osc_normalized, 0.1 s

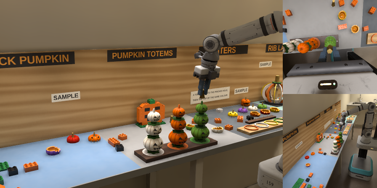R 212 -387 1047, 0 -21 -98, -100 3 0, 19. Base. Camera 1152 578 1334, -52 -82 -22, -84 54 1

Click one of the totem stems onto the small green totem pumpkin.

[0.000, 0.000, -0.023, 0.000, 0.000, 0.000, 0.82, 0.000, 0.000, 0.000]
